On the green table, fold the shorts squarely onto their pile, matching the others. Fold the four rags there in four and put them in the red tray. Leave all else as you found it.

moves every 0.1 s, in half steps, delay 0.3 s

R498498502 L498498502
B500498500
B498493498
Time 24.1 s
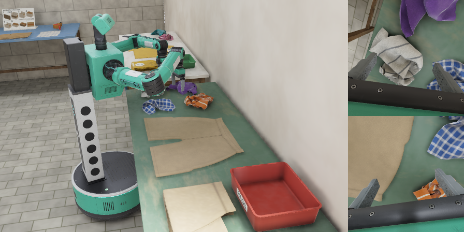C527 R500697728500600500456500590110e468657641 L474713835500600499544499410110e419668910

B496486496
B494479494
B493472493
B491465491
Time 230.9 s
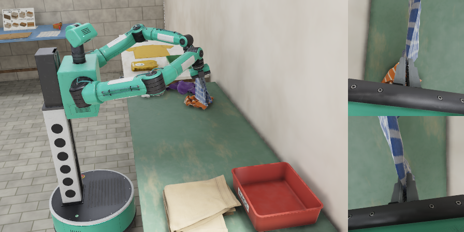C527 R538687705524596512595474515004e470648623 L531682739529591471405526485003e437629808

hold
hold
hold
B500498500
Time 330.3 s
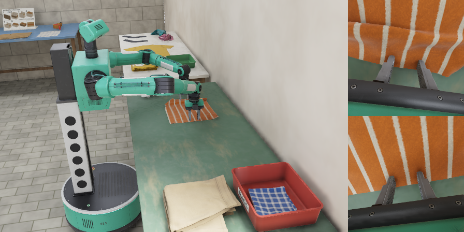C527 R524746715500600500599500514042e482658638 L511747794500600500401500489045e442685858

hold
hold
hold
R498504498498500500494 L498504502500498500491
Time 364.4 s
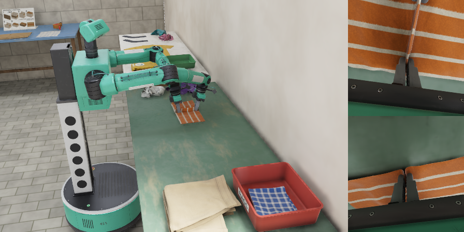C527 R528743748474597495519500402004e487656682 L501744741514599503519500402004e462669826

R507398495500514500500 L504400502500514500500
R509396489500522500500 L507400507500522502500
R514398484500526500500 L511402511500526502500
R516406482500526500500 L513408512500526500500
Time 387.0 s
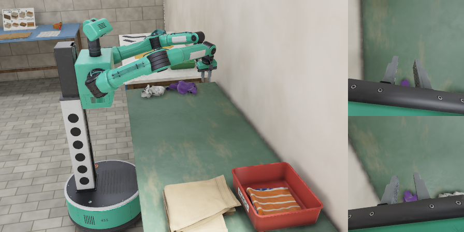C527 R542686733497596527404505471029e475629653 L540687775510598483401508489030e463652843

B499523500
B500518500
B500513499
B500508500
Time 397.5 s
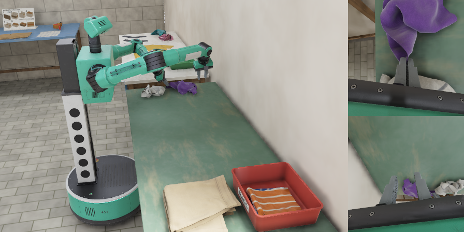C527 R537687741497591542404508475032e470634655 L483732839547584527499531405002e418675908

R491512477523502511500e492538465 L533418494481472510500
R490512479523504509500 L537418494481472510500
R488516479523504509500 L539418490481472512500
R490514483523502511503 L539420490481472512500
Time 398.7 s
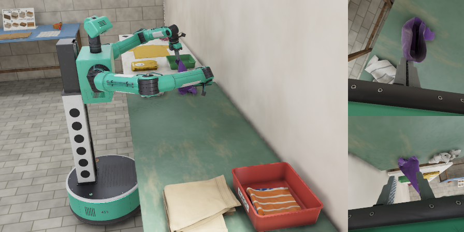C527 R532696729487559580401500484039e462657632 L504681833517598512553501415002e434651894

R489510487518504502500 L526408471498466498500e511404437
R489508489520504502500 L524410471500466498500e510412433
R487508490520504502500 L522416470500466498500e508420428
R487510494518504502500 L518424468498466498500e508432428
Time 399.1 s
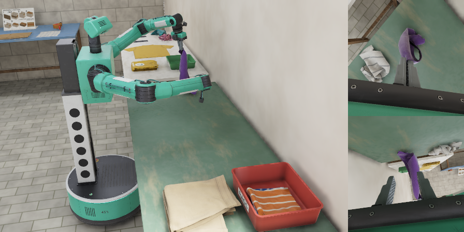C527 R530699726489547587401501487042e458664627 L510662827514598515573500431002e437630883

R488506497518504502500 L516432466498466498500e507438426
R488506499518504502500 L514442465498464496500e508448428
R488506499516506502500 L514450465500464496500e514464431
R488504501514506502500 L512454465502464496500e514466427
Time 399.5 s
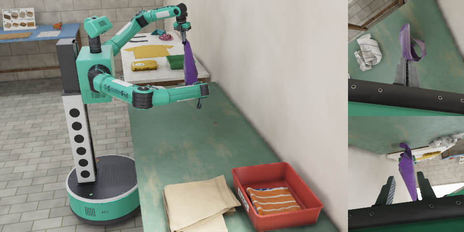C527 R528701724491535593400501490042e455670624 L515645820511598517587499451002e438615868

R488502503512506501500 L510460463504464496500e511464421
R488502503512506499500 L511460461504464496500e511472421
R488504503512506499500 L509462461502464496500e517486421
R487504505512506499500 L511466459502464496500e521494422
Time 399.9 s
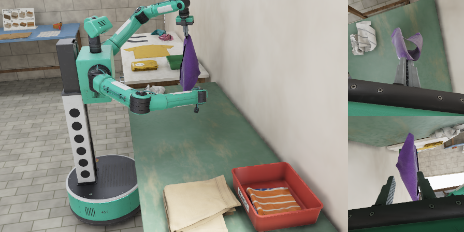C527 R526702724495524597400500494042e452674621 L518636812508597521597497476002e439606853

R487502505514506500500 L511472459502464496500e523500420
R489500505514506500500 L509474457502464496500
R489502507512506501500 L507480460502468496500
R491500509508506501500 L504486466502474496500
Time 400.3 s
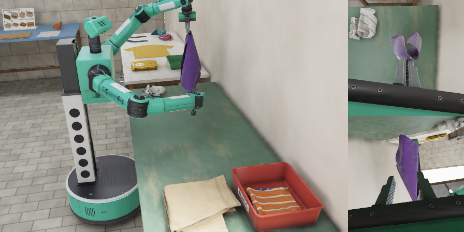C527 R524703724500514599400501499042e449678619 L521628802503597525600495505002e442603838

R491500507506504501500 L501494476502480498500e509506443
R493498505504502498500 L500496484502486498500e504502452
R496496504 L499496492e504502468
R496498504502500500500
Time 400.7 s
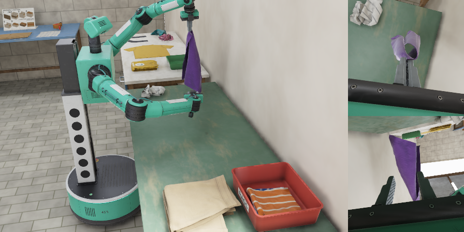C527 R523704726503508600400500503042e447681617 L523626795500596527597493523002e445604825

L496500504500498500500
R498498502
hold
hold
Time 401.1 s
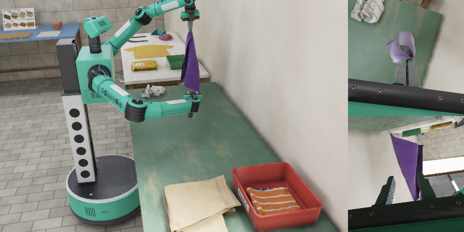C527 R522704726503507600400500503042e447682617 L523626794500596528597493525002e444604822

hold
L495500505
L495500507
hold
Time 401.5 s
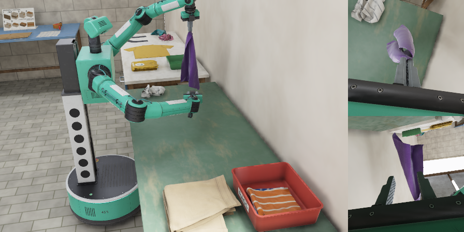C527 R523704726503507600400500503042e447681617 L523626794500596528596493525002e445604822

hold
hold
hold
hold
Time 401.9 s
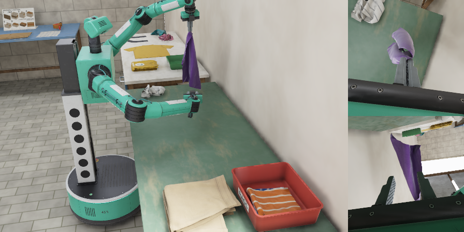C527 R523704726503507600400500503042e447681617 L523626795500596528596493525002e444604822

hold
hold
hold
hold
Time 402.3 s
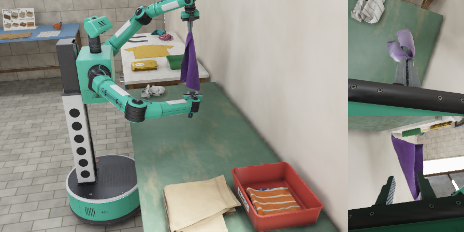C527 R523704726503507600400500503042e447681617 L523626795500596528596493525002e444604822

hold
hold
hold
hold
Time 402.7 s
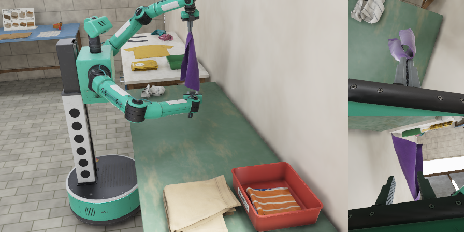C527 R523704726503507600400500503042e447681617 L523626795500596528596493525002e444604822

hold
hold
hold
hold
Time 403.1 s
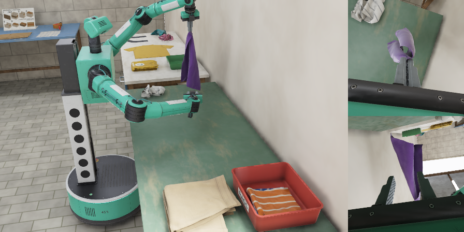C527 R523704726503507600400500503042e447681617 L523626795500596528596493525002e444604822

hold
hold
hold
hold
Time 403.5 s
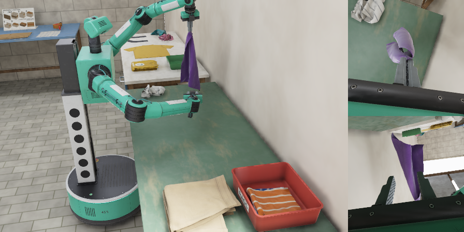C527 R523704726503507600400500503042e447681617 L523626795500596528596493525002e444604822

hold
hold
hold
hold
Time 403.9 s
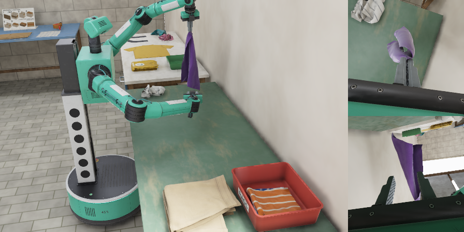C527 R523704726503507600400500503042e447681617 L523626795500596528596493525002e444604822

hold
hold
hold
hold
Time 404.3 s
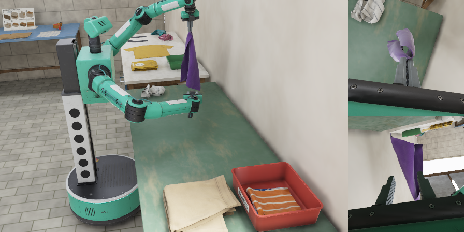C527 R523704726503507600400500503042e447681617 L523626795500596528596493525002e444604822

hold
hold
hold
hold
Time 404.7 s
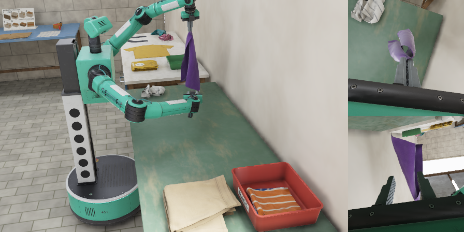C527 R523704726503507600400500503042e447681617 L523626795500596528596493525002e444604822

hold
hold
hold
hold
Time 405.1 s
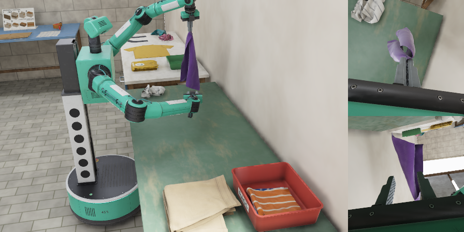C527 R523704726503507600400500503042e447681617 L523626795500596528596493525002e444604822

hold
hold
hold
hold
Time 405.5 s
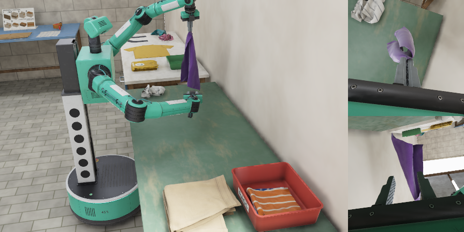C527 R523704726503507600400500503042e447681617 L523626795500596528596493525002e444604822

hold
hold
hold
hold
hold
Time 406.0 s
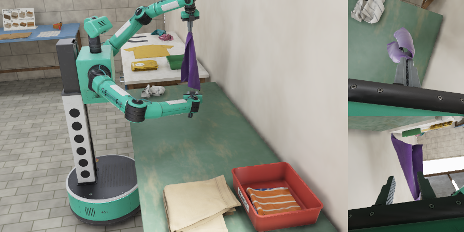C527 R523704726503507600400500503042e447681617 L523626795500596528596493525002e444604822

hold
hold
hold
hold
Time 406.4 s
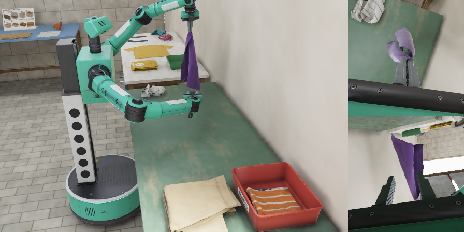C527 R523704726503507600400500503042e447681617 L523626795500596528596493525002e444604822

hold
hold
hold
hold
